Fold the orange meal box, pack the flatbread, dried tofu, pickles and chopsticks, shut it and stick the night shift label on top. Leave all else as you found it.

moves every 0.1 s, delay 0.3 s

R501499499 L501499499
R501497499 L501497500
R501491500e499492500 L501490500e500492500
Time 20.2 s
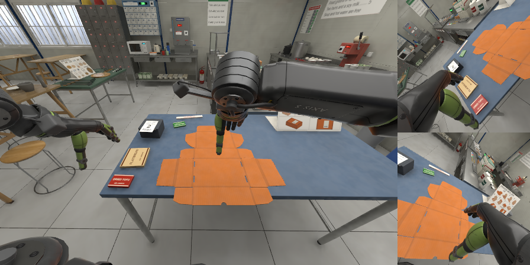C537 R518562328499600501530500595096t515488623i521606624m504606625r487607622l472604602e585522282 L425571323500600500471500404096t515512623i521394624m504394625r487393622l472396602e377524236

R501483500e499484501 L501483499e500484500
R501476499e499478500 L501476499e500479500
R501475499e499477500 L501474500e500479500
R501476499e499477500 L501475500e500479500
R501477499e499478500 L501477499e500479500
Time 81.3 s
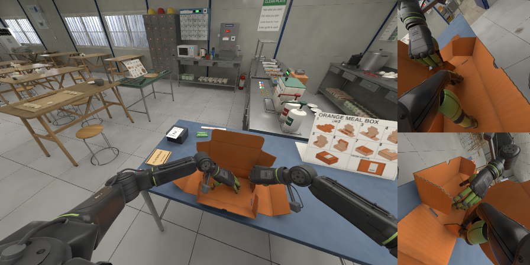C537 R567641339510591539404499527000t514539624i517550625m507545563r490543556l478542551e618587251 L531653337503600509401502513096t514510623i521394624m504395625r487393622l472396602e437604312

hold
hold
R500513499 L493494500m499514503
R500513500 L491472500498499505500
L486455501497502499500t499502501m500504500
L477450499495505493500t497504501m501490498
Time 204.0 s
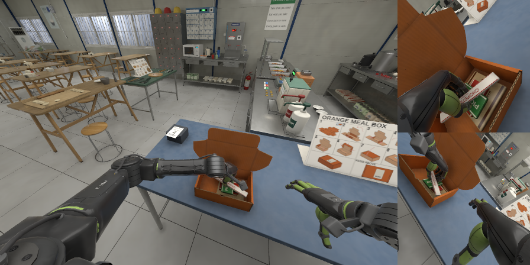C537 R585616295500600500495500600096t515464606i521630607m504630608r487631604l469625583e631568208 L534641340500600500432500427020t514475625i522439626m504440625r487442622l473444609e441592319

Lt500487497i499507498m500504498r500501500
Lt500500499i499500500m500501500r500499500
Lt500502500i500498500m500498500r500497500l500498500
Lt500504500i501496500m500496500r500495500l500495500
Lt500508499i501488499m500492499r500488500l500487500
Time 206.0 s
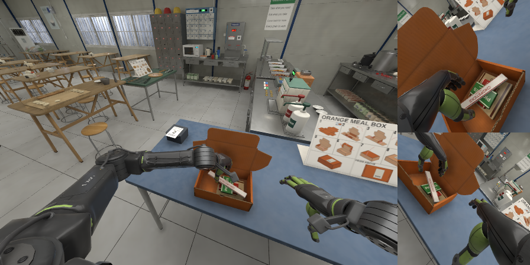C537 R578614301501600509498491600096t515464606i521630607m504630608r487631604l469625583e629573213 L523628341505600505432507427076t515499625i521407626m504409626r488409623l472407608e431586320

R460487528516506499500 L442501506509499492500i500488491
R460487529515505499500 L441501507508499492500i500495496r500495496
R460487530515505498500e460524546 L441501508508499492500t500501497m500499499r500498498l499497496
R459487531516505498500e458518543 L442500509508499492500
R466488527514504499500e462513533 L451500507507500494500t500500499l499497496
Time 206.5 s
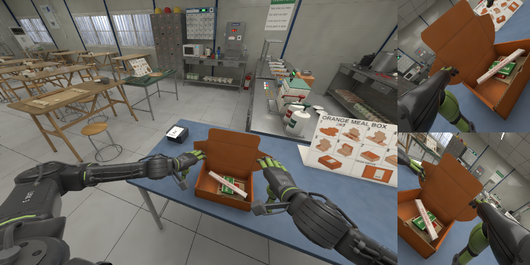C537 R556607318505593537508462592096t515464606i521630607m504630608r487631604l469625583e617595240 L491628346520596522435529430096t515536608i521371608m504370609r488371606l471380589e395581302

R478492518509503499500e474507521 L467500504505500496500
R486494512507502499500e483503514 L479499502504500497500l499497496
R489495510506502500500 L482498502503500497500
R488495510505502500500 L481499502503499497500l499497496
R487494510505502500500 L480499502503499497500
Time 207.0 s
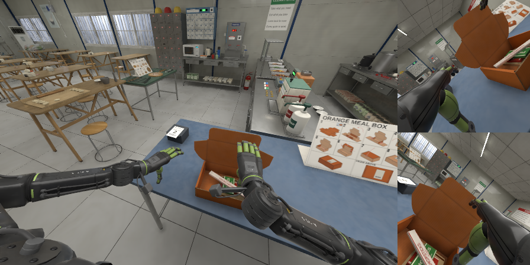C537 R539601333512582556514442581096t515464606i521630607m504630608r487631604l469625583e599604260 L467628350530589533440545434096t515536606i521370607m504369608r487369604l471379589e379568283

R494488519510501499500 L486499501502500498500l499497496
R505480532516500497500e503491506 L495499500
R512486539516500497500e507489505 Ll499497496
R514498539511500498500 Ll499497496
R510503526506499499500
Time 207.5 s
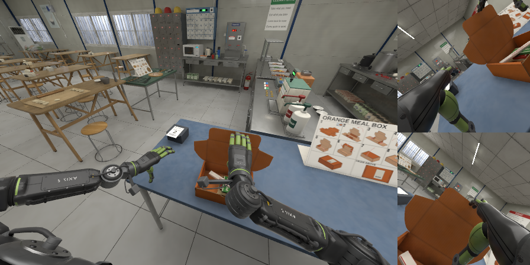C537 R534596343515572567515431571096t515464606i521630607m504630608r487631604l469625583e592605265 L458628352534587537442550436096t515536606i521370607m504369608r487369604l470378588e376563278

R504501509 Ll499497496
hold
R500499498
hold
hold
